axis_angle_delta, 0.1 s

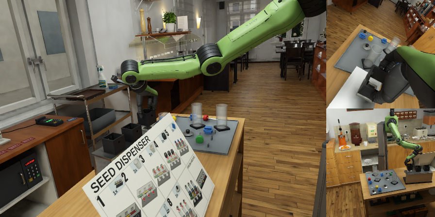R 389 -631 212, 2 -9 -100, -93 -36 2, 51, tips 15 13 124, 24 79 125, 7 79 125, -10 43 56. Base. Camera 861 164 519, -55 -78 -30, -80 59 -8

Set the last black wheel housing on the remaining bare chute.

position: 0.2 0.1 0.0; gripper: 3.6; thumb: 0.2 2.3 -0.4; index: -0.1 -1.2 -0.2; middle: 0.0 -1.2 -0.3; ring: 0.0 0.0 0.0
base: 0.0 0.0 0.0
